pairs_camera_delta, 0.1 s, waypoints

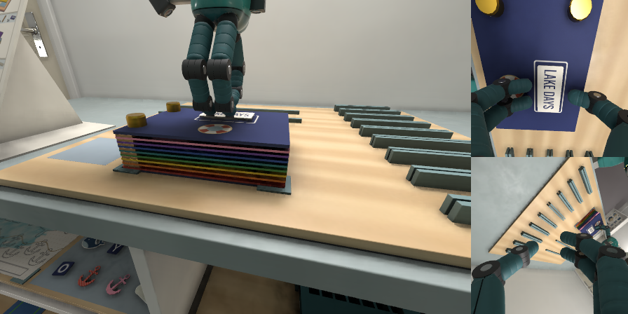R 449 -210 168, -59 70 41, -68 -15 -72, 27, tips 0 -23 145, 12 22 146, -12 21 146. L -11 -58 247, 0 91 42, 23 -41 89, 41, tips 0 30 131, 12 -28 132, -12 -28 132. Base. Head 13 25. Camera 896, 0 -91 -42

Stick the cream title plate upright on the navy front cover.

R: position x=+0 y=+0 z=-1 rotation rx=+0.1 ry=-0.2 rz=+0.2 grip=-1 thumb thumb_x=+0 thumb_y=+0 thumb_z=+0 index index_x=+0 index_y=+0 index_z=+0 middle middle_x=+0 middle_y=+0 middle_z=+0 | L: position x=-7 y=-15 z=-7 rotation rx=-0.1 ry=+0.6 rz=-0.1 grip=+30 thumb thumb_x=+0 thumb_y=+15 thumb_z=+6 index index_x=+0 index_y=-16 index_z=+6 middle middle_x=+0 middle_y=-16 middle_z=+6 | base forward=+0 left=+0 turn_left=+0.0 | head pan=+0.2 tilt=-0.1
